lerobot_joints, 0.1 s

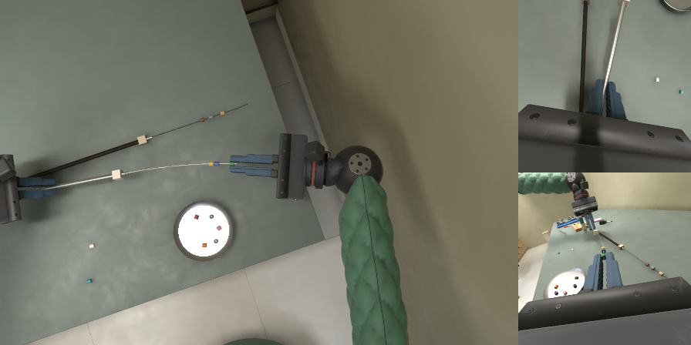R joints 26 -9 -16 51 86 -81 79, 757 220 856, -19 98 -9, 98 19 -1, 7. L joints -1 53 -14 89 80 -63 -68, 632 546 824, 20 -45 -87, -91 -41 0, 7. Torso joints 931. Camera 688 167 1677, 8 1 -100, 25 -97 1
{"right_j1.pos": 25.9, "right_j2.pos": -9.3, "right_j3.pos": -16.4, "right_j4.pos": 50.9, "right_j5.pos": 85.9, "right_j6.pos": -81.0, "right_j7.pos": 79.0, "right_grip.pos": 6, "left_j1.pos": -0.7, "left_j2.pos": 53.0, "left_j3.pos": -14.4, "left_j4.pos": 88.6, "left_j5.pos": 79.7, "left_j6.pos": -63.1, "left_j7.pos": -67.6, "left_grip.pos": 6, "t1.pos": 930.8}

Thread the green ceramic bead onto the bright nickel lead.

{"right_j1.pos": 25.9, "right_j2.pos": -9.3, "right_j3.pos": -16.4, "right_j4.pos": 50.9, "right_j5.pos": 85.9, "right_j6.pos": -81.0, "right_j7.pos": 79.0, "right_grip.pos": 6, "left_j1.pos": -0.7, "left_j2.pos": 53.0, "left_j3.pos": -14.3, "left_j4.pos": 88.6, "left_j5.pos": 79.8, "left_j6.pos": -63.1, "left_j7.pos": -67.6, "left_grip.pos": 0, "t1.pos": 930.8}
